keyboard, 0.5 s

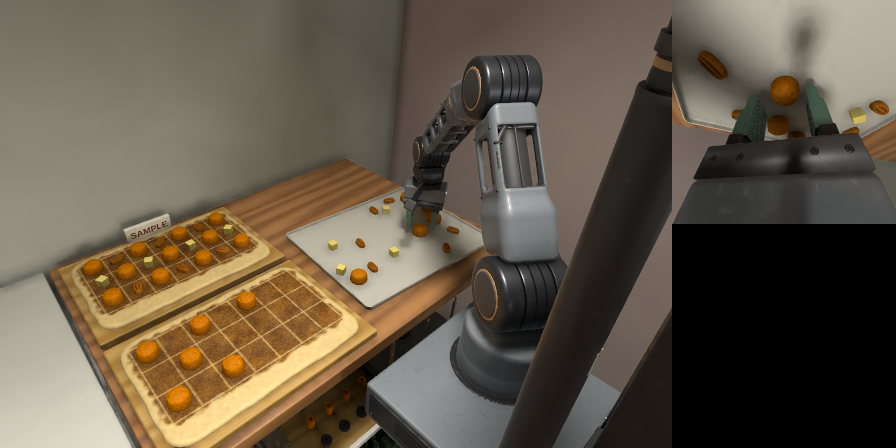R 224 623 952, 0 100 0, -95 0 33, 50. Base. Camera 670, 1 56 83, 100 -1 0

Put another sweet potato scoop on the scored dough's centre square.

> f23 w1 x19
